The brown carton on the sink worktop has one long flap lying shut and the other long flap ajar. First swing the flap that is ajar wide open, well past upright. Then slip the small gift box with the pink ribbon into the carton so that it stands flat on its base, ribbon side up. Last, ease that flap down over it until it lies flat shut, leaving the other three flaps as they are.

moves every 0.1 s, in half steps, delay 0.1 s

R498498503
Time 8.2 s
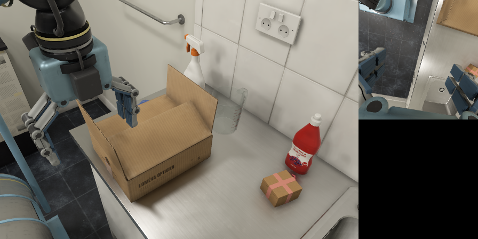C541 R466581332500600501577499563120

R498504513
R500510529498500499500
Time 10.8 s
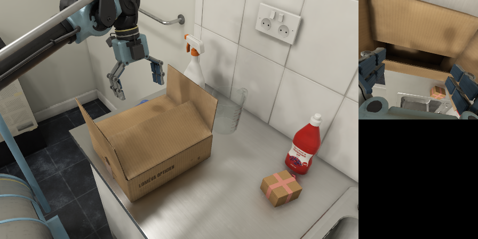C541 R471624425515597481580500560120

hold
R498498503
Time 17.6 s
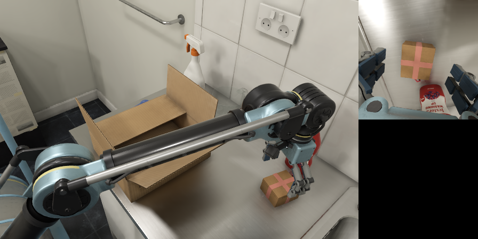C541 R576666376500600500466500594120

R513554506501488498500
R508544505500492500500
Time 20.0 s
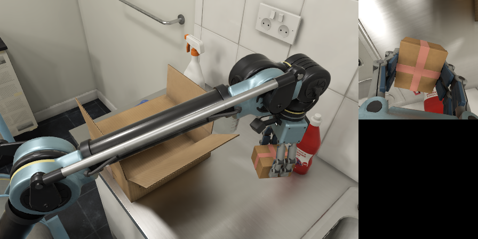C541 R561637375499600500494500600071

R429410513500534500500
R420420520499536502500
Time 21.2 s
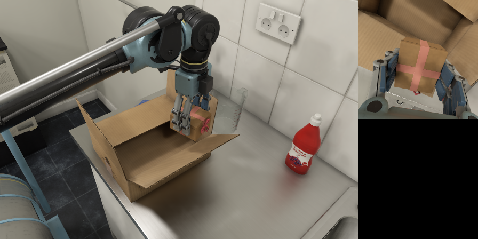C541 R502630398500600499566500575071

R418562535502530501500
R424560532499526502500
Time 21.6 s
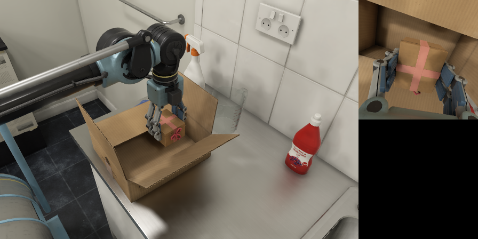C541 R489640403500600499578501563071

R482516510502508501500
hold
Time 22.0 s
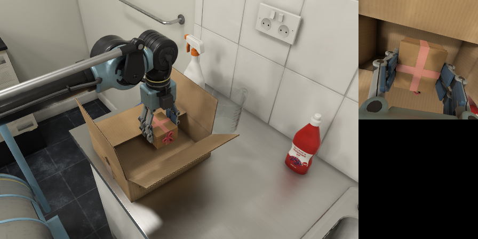C541 R487642404499600500580500560071

hold
hold
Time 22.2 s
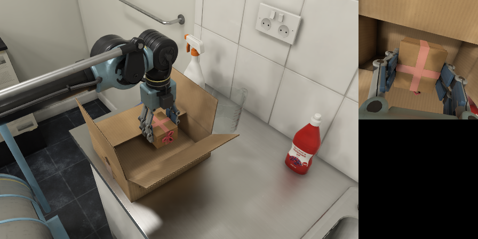C541 R487642404499600500580500560071

R498516503
R496534502498500499500
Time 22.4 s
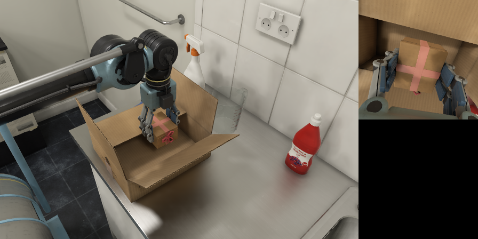C541 R486643404499600500580500560071

R496558502
R498572503
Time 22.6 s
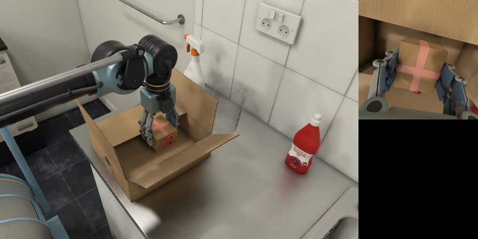C541 R486649404500600500580500560071

R498584503
R499582502
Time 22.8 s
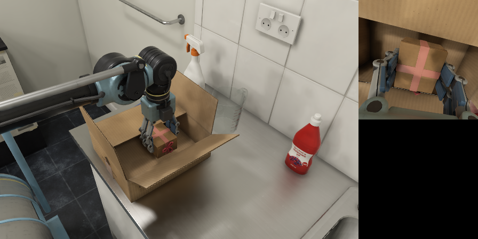C541 R486658404500600500580500560071

R499572502
R499558502
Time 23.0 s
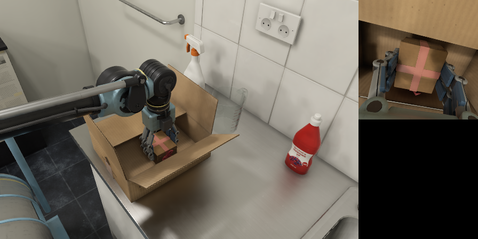C541 R486666404500600500580500560071

R499542502
R499530502
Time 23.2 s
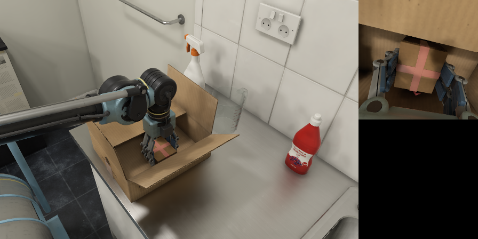C541 R486672404500600500580500560071

R499516502501500498500
R499508502501500498527
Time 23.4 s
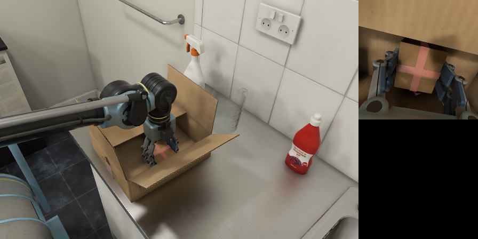C541 R486673404500600500580500560071

hold
hold
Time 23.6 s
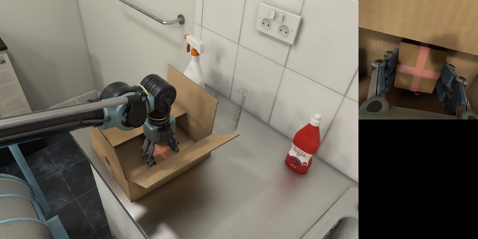C541 R486674404500600500580500560090

hold
hold
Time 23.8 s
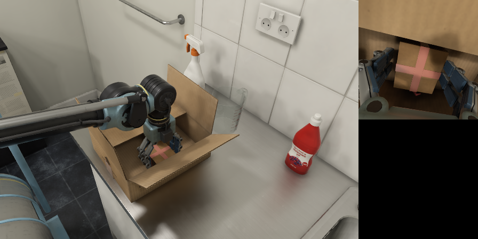C541 R486674404500600500580500560099

hold
R498482503
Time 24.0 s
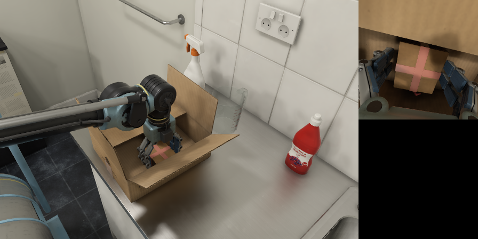C541 R486674404500600500580500560099

R499460502
R503434495
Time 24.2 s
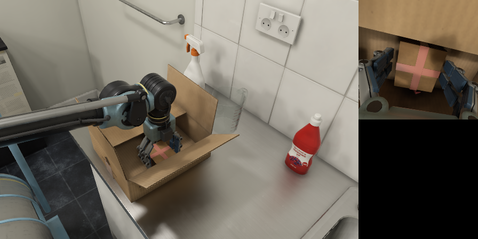C541 R486670404500600500580500560099

R510416485502500504500
R522406469506500506500
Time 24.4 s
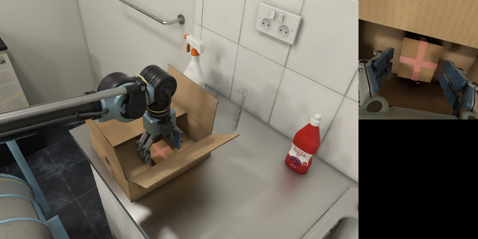C541 R487662403499600501580500560099

R536408456510500507500
R542412446512500508500
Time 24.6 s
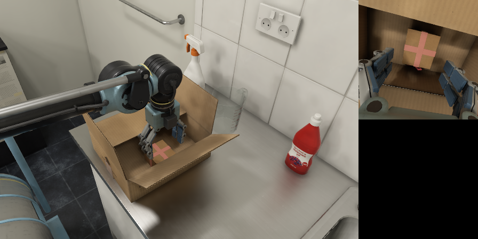C541 R492650397496600505580500561099

R546414441511500509500
R549418436509502508500
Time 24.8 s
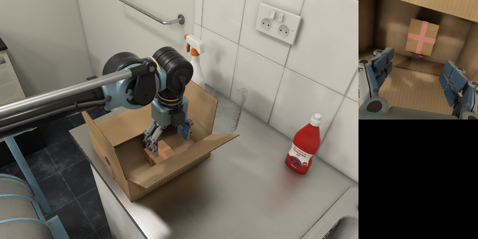C541 R495643392493599508580500561099

R551424433512502508500
R554434428512500508500
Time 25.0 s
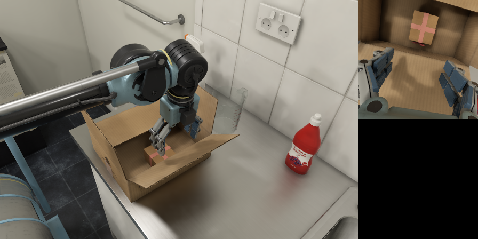C541 R501635385491599512580500560099

R559444424512500510500
R563466422514500512500
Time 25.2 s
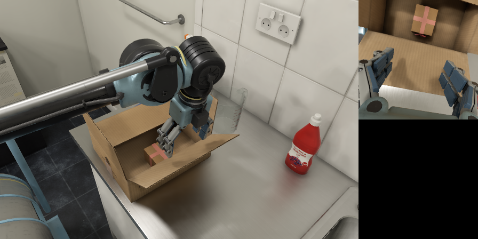C541 R507629377487598516580500560099

R561492421516500513500
R552524431515500510500
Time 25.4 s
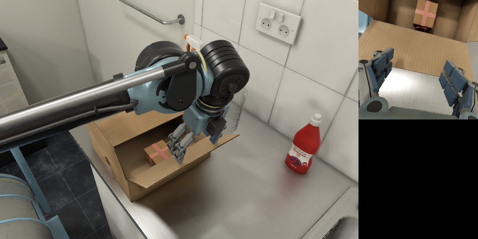C541 R513628369483596522580501560099

R538548449513500509500
R516560479509500508500
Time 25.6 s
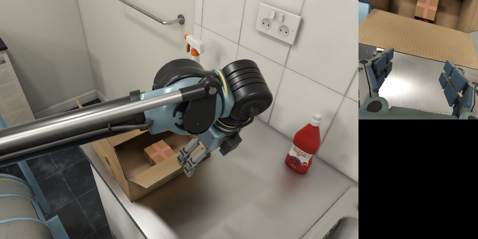C541 R517632363479594527580500560099

R498558503504500505500
R485538519502500501500
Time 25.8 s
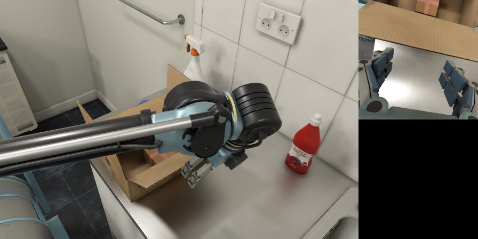C541 R517640363477593530580500560099

R483514522
R480486527
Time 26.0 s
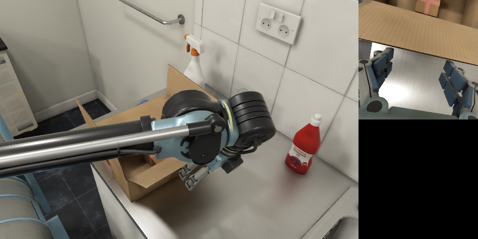C541 R516641365477593530580500560099

R476468532
R469460540
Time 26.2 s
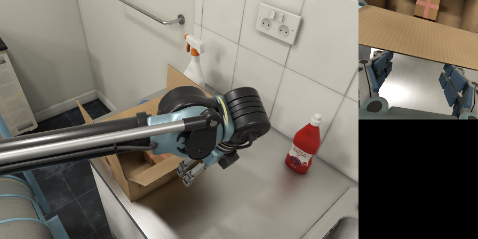C541 R513637369477593530580500560099

R465460546
R459462555498500499500
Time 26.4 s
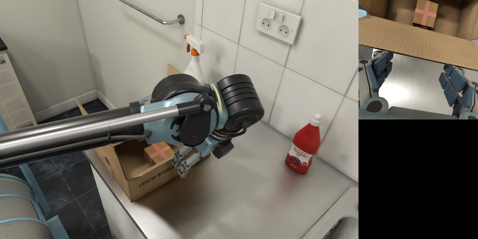C541 R510634372477593530580500560099

R454468563497500498500
R448480569495500497500
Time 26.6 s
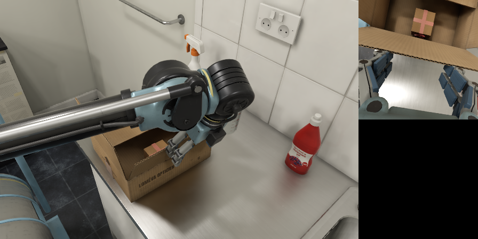C541 R505630380478594528580500560099

R447492570492500495500
R447506570488500490500
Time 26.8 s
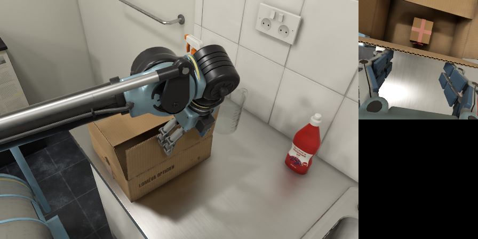C541 R499630387481595524580501560099

R445516569483500486500
R450528565479500484500
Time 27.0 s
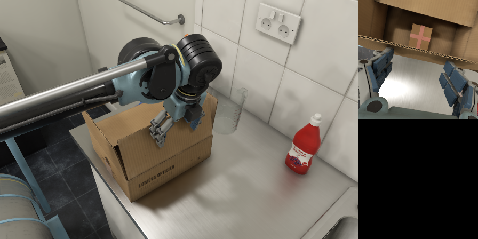C541 R494632394486597518580501560099

R456538560479500484500
R463546550481500485500
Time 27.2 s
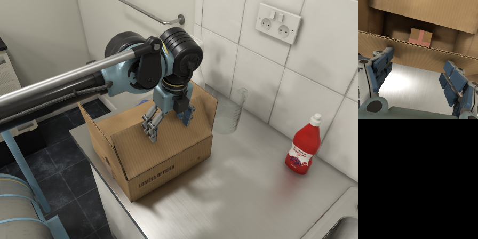C541 R491635399490599512580501560099

R468548541483500486500
R476550532484500487500
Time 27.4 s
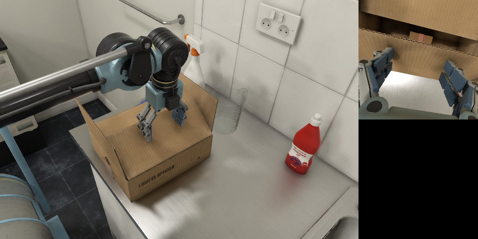C541 R487641403496600505580500560099

R482548524489498491500
R487540516493500496500
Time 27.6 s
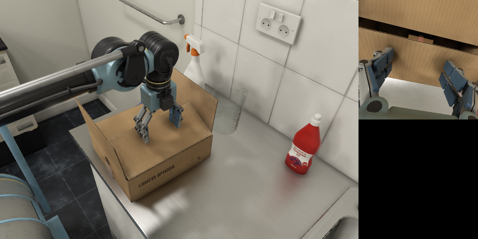C541 R485647406500600500580500561099

R490532512
R495518508
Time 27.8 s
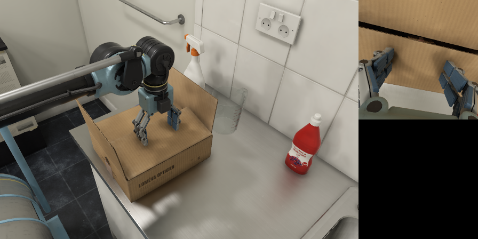C541 R485649407500600499580500560099

hold
hold
